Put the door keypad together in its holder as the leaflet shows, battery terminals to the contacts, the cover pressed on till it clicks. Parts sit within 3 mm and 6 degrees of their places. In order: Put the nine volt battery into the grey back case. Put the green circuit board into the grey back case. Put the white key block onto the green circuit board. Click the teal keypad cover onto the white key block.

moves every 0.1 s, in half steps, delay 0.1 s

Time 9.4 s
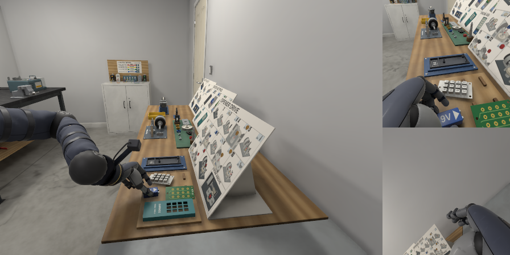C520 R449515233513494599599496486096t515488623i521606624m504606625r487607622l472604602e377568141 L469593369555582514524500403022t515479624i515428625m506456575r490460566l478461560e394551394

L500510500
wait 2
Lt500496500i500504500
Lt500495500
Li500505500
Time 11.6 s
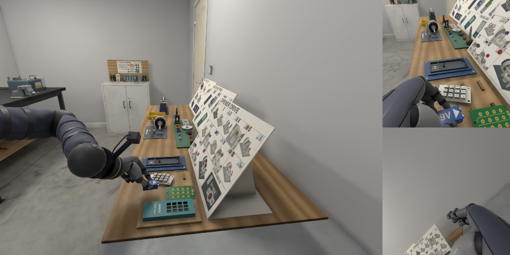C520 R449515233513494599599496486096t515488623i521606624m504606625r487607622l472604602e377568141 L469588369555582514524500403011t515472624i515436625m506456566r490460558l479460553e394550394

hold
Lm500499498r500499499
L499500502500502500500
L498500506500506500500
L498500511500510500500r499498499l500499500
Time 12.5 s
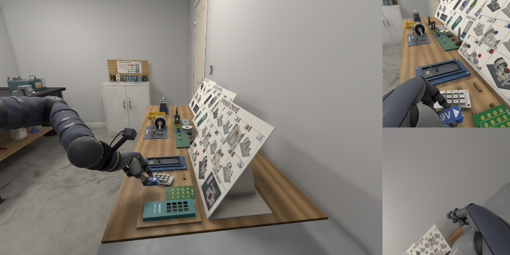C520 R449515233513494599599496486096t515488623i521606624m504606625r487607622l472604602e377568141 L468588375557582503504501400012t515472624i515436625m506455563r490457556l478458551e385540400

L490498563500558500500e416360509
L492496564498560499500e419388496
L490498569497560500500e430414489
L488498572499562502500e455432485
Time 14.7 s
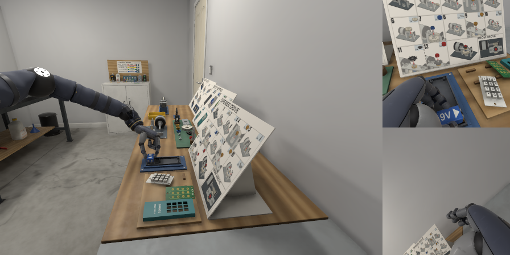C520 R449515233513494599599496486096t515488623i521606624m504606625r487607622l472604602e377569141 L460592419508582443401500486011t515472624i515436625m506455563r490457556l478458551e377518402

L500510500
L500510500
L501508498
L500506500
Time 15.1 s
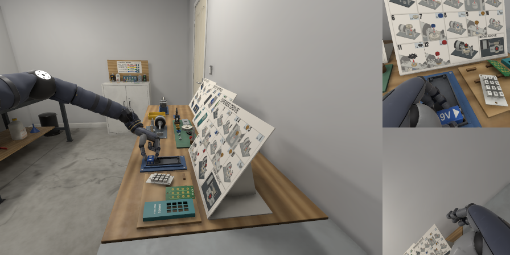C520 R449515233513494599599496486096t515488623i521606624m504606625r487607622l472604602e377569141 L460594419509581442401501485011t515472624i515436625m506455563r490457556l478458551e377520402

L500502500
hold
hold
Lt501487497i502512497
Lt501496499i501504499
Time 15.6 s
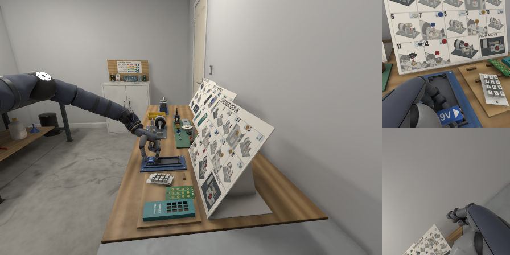C520 R449515233513494599599496486096t515488623i521606624m504606625r487607622l472604602e377569141 L460595419509581442401501485012t515472624i515436625m506455563r490457556l478458551e377521402

Lt500501500i500499500
Lt500502500i500498500
Lt500503500i500497500
Lt500504500i500496500
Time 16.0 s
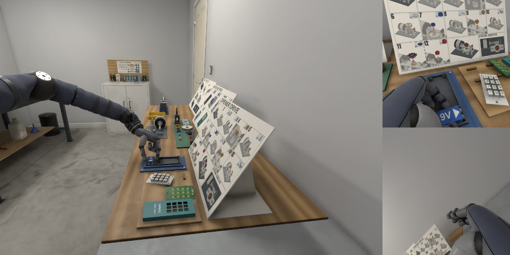C520 R449515233513494599599496486096t515488623i521606624m504606625r487607622l472604602e377569141 L460595419509581442401501485015t515474624i515434626m506455563r490457556l478458551e377521402

Lt500509500i500491500m500501505r500502504l501502502
Lt500506500m500500506r500501504l500501503
Lm500500506r500502507l501502506
Lm500500506r500500504
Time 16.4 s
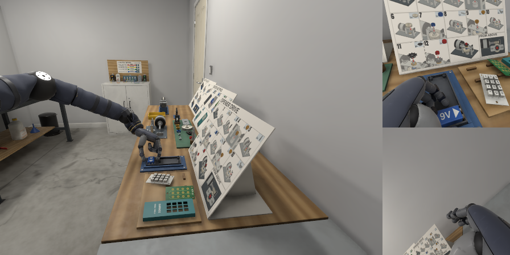C520 R449515233513494599599496486096t515488623i521606624m504606625r487607622l472604602e377569141 L460595419509581442401501485025t515481624i515427625m506455568r490458559l478460553e377521402

Lm500501505r500500504l500501502
Li499496500m500501504r500500502l500500502
L500498500r500500502
L500490500
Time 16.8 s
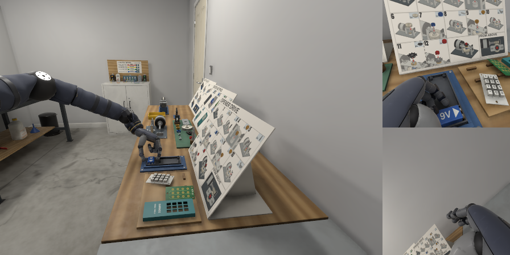C520 R449515233513494599599496486096t515488623i521606624m504606625r487607622l472604602e377569141 L460595419509581442401501485025t515482624i515427625m506456573r490459564l478461557e377521402

L503480500i499495500r500500501l501500502
L505464494501496498500r500501501
L508456485503490497500i501500500
L516466466504474495500i501502500r500501501
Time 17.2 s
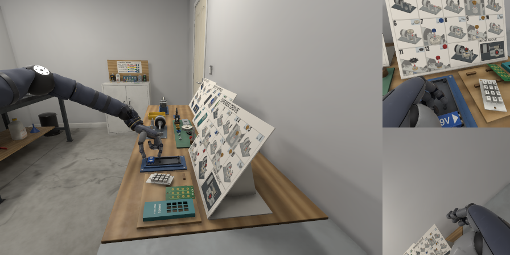C520 R449515234513494599599496486096t515488623i521606624m504606625r487607622l472604602e377569141 L461589418511581443402502482027t515482624i514422625m506456574r490459565l479461560e377516402

L526486449504458493500
L530496438507448492500i500502500
L532498435508442494500
L532500435510442495500
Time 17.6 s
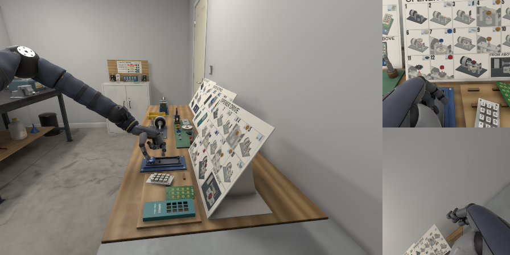C520 R449515233513494599599496486096t515488623i521606624m504606625r487607622l472604602e377569141 L468586408533583454413508452026t515482624i515424625m506456574r490460566l479461560e371503400

L532502433510444495500
L535500432510446495500e509564514
L539496434511446496500e545570510
L539498434511444499500
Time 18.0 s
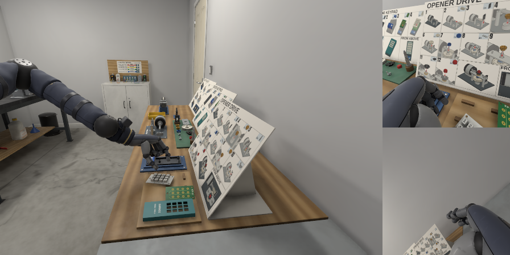C520 R449515234513494599599496486096t515488623i521606624m504606625r487607622l472604602e377569141 L476585394550583478441515421026t515482624i515425625m506456574r490460566l479461560e366512402

L541498435511446499500
L540500436511446499500
L538500438511446499500
L538500438510446501500
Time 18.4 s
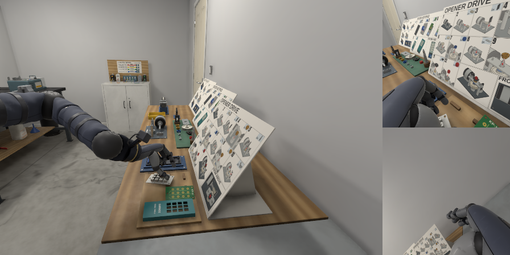C520 R449515234513494599599496486096t515488623i521606624m504606625r487607622l472604602e377569141 L485585381554584506477522405026t515482624i515425625m506456574r490460566l479461560e384536400

L536502444509452502500e614590419
L529506454509460502500e593556424
L519510469507474501500
L509516487503488500500
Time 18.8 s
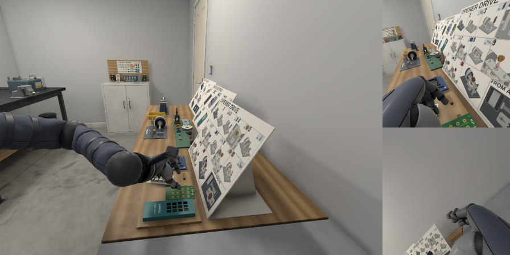C520 R450515233513494599599496486096t515488623i521606624m504606625r487607622l472604602e377568141 L492585370547584528507528404026t515482624i515425625m506456574r490460566l479461560e408556385

L501514498
L499506502
L500502500
hold
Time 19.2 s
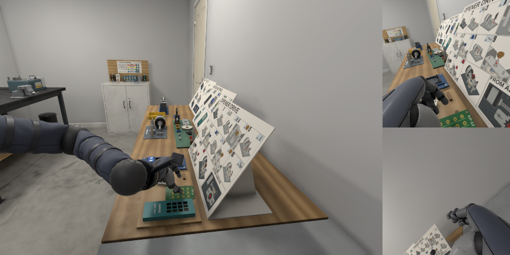C520 R449515234513494599599496486096t515488623i521606624m504606625r487607622l472604602e377568141 L492587369547583530510528405026t515482624i515425625m506456574r490460566l479461560e411559382

hold
L499504502
L500510503
L500518503502500501500
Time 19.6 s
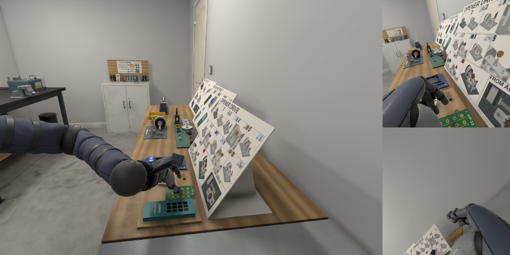C520 R449515233513494599599496486096t515488623i521606624m504606625r487607622l472604602e377568141 L492588369547583530510528405026t515482624i515425625m506456574r490460566l479461560e411559382

L500524503
L500524503
L499516502
L498510499
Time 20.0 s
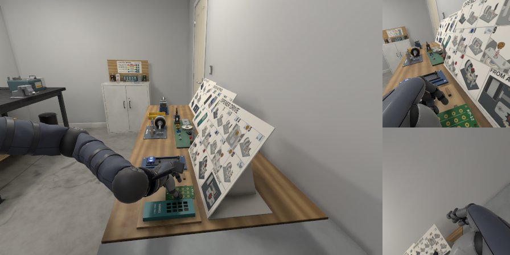C520 R449515233513494599599496486096t515488623i521606624m504606625r487607622l472604602e377568141 L492593370546583530510529405026t515482624i515425625m506456574r490460566l479461560e410560381

L500508497
L501506493
L501502490
L501502493t500501501
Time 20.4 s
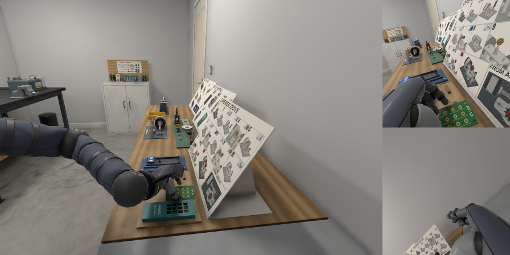C520 R449515233513494599599496486096t515488623i521606624m504606625r487607622l472604602e377568141 L492594369546583530510529405025t515481624i515425625m506456574r490460566l479461560e410561381

L500504503t500502501
L500506506
L500506506
Lt499502500
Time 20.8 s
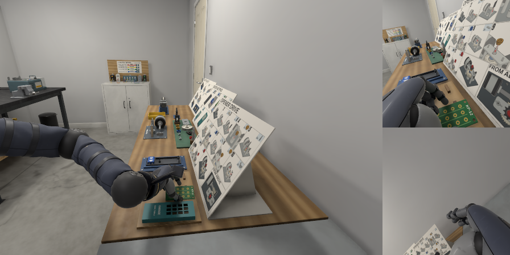C520 R449515233513494599599496486096t515488623i521606624m504606625r487607622l472604602e377568141 L492594369546583530510529405026t516481625i515425625m506456574r490460566l479461560e410562380

hold
hold
L500506503499500502500t498502500
L500506503497500500500
L500504503497500500500
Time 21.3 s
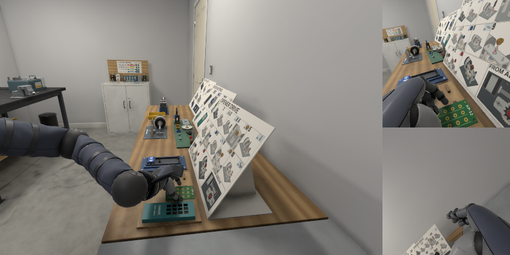C520 R449515233513494599599496486096t515488623i521606624m504606625r487607622l472604602e377568141 L492594369546584529510528405026t516482624i515425625m506456574r490460566l479461560e410562381

L500504503494500500500
L502504501t497502500
hold
hold
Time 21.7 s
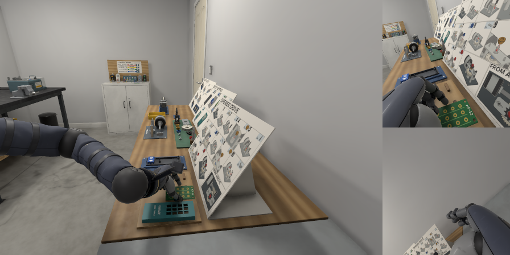C520 R449515233513494599599496486096t515488623i521606624m504606625r487607622l472604602e377568141 L492595369547584527510525404026t516482624i515425625m506456574r490460566l479461560e409561381

Lt498496500i500505500
Lt499496500
hold
Lt500496500i500505500
Lt500496500
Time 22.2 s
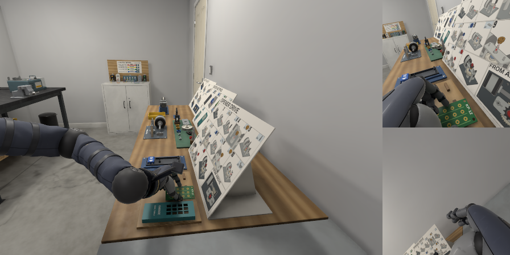C520 R449515233513494599599496486096t515488623i521606624m504606625r487607622l472604602e377568141 L492595369546584526510525404021t516479624i515429625m506456574r490460566l479461560e410561381

Lt499496500i500505500
Lt499496500i500499500
Lt499500500i500502500
Lt500494499i501507499r500500499l500500499
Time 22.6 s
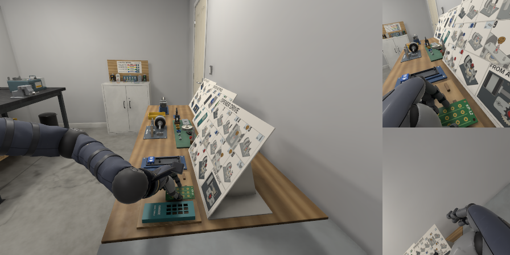C520 R449515233513494599599496486096t515488623i521606624m504606625r487607622l472604602e377568141 L492595369546584527510525404018t516476625i515430626m506456574r490460566l479461560e410561381

Lt500489497i501513497m500500497r500500497l500500497
L502500501t501485496i502516495
L502494501t500485496m500500497r500500497
L500486500t500487497i501513497m500500497r500500497l501499498
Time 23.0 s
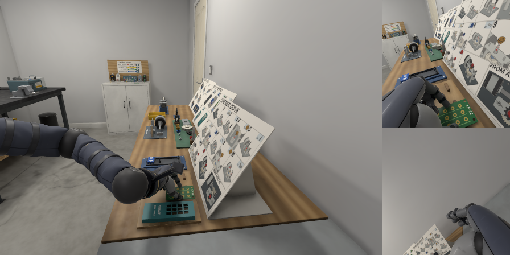C520 R449515233513494599599496486096t515488623i521606624m504606625r487607622l472604602e377568141 L492595369546584527510525404018t516476625i515431626m506456572r490460564l479461558e410561381

L500474500t500491498i501509498m500500497l501499498
L500466500t500493499i501507499m500500497r500500497l501499498
L500472500m500500497r500499497l500500498e506484505
L500482500m500500497l500500498
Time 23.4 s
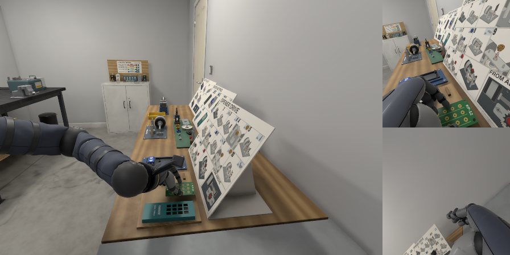C520 R449515233513494599599496486096t515488623i521606624m504606625r487607622l472604602e377568141 L492590369546584527510525404018t515477625i515431626m507456568r490460561l479460555e410560382

Li500507498m500499498
hold
Lr500498499l500499499
hold
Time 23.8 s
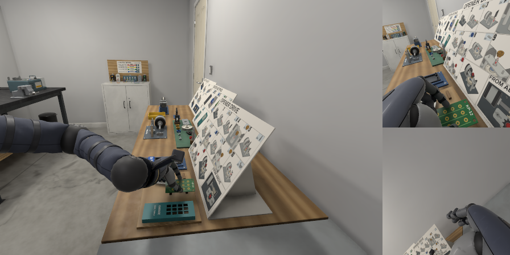C520 R449515233513494599599496486096t515488623i521606624m504606625r487607622l472604602e377569141 L492588369546585527510525404018t515477625i515431625m507456565r490459559l479460553e411558382

L499500502
L498500509
L496498520497498500500
L490498536494498500500
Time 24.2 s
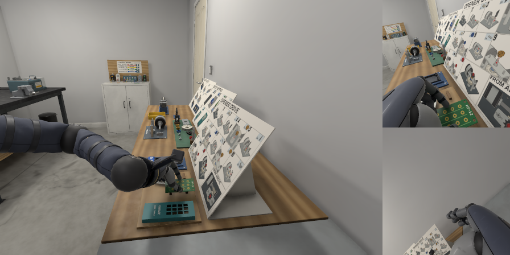C520 R449515233513494599599496486096t515488623i521606624m504606625r487607622l472604602e377569141 L492588370546584527510525404019t515477625i515431625m507455565r490458558l478459553e410558383

L484500555492500501500
L480498575489500498500
L476496588487498499500
L475496595487498499500
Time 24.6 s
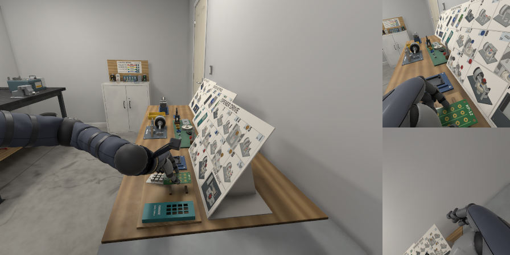C520 R449515233513494599599496486096t515488623i521606624m504606625r487607622l472604602e377569141 L489588382546586522511519402019t515477625i515431625m507455565r490458558l478459553e402554390

L475498598486498498500t500491498i501509498m500500499
L474498600486498498500t500492498i501508498
L474496597487498499500t500490498i501509498r500500499l500500499
L478496587487500499500t501489498i502511498m500500499
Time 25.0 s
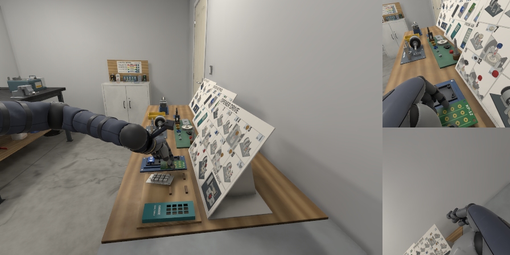C520 R449515233513494599599496486096t515488623i521606624m504606625r487607622l472604602e377569141 L483587403547587514513508401019t515477625i515431625m507455565r490458558l478459553e388543398

L481500574489500498500t501487497i502512497
L484506555493498499500t501486497i502514497m500500499r499499499
L490512536494498500500t501484496i502515496
L496516517t501487497i502513497m500500499l500499499
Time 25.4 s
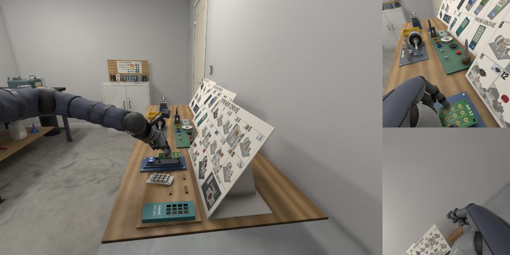C520 R449515233513494599599496486096t515488623i521606624m504606625r487607622l472604602e377569141 L479588419548588507513500401018t515477625i515431625m507455564r490457557l478459552e381532402

L499518504t500491498i501509498
L498512499t500493498i500507498l501500500
Lm500500501r500501501l501501501
Lm500500502
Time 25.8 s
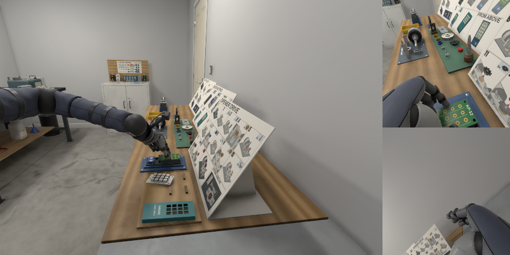C520 R449515233513494599599496486096t515488623i521606624m504606625r487607622l472604602e377569141 L478591421548588505514499401018t515477625i515431626m507455563r489457556l478458551e380532402

Li501507499
hold
L501502498503500503500
L501506498
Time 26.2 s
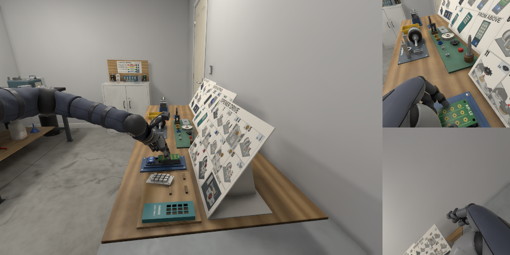C520 R449515233513494599599496486096t515488623i521606624m504606625r487607622l472604602e377569141 L478591421547588506514499401019t515477624i515431626m507455565r490458557l478459552e380532402

L501508498503502500500
L500510500
L499508502500500500500
L500508500
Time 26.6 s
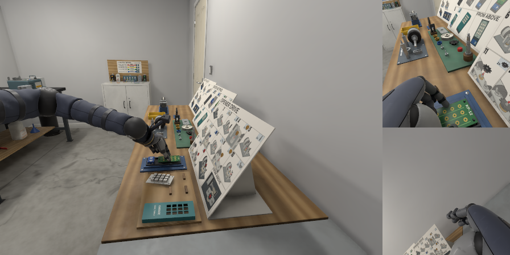C520 R449515233513494599599496486096t515488623i521606624m504606625r487607622l472604602e377569141 L478593421547588507513501401019t515477624i515431626m507455565r490458557l478459552e381534401

hold
hold
Lr500500501l500500501
Lt500494499i501506498m500500501
Lt501500500i501500499m500501505r500500503l501502503
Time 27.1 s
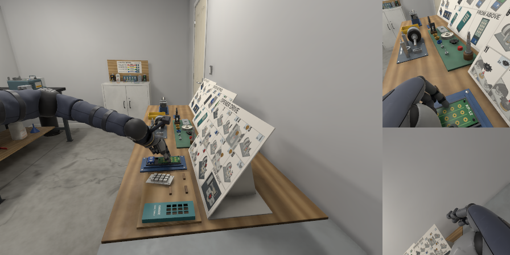C520 R449515233513494599599496486096t515488623i521606624m504606625r487607622l472604602e377569141 L478594421547588507513501401018t515477624i515431626m507455565r490458557l478459552e381534401

Lt500505500i500494500m500501504r500501504l501503504
Lt500507500i500492500m500501507l500501503
Li500492500m500500506l500500502
Li500496500r500500502l501500502
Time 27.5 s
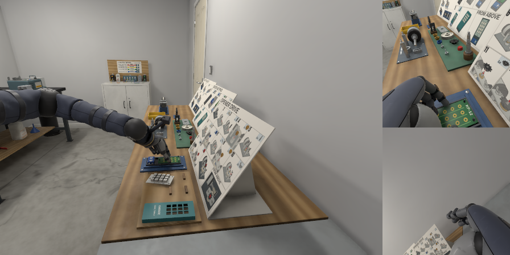C520 R449515233513494599599496486096t515488623i521606624m504606625r487607622l472604602e377569141 L478594421547588507513501401024t515480624i515426625m507457570r490459561l479461556e381534401

Lr500500502l501500502
Lr500500502
Lr500500502l500500502
hold
L500492500
L500482500r500501501
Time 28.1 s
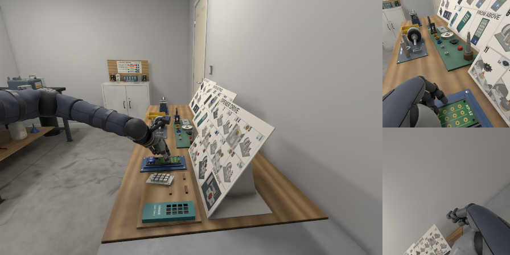C520 R449515233513494599599496486096t515488623i521606624m504606625r487607622l472604602e377569141 L478594421547588507513501401029t515484624i515422625m507456574r490459565l479461559e381534401

L498468493501502498500
L496458480501506496500
L491464455502516489500
L485482429503524481500
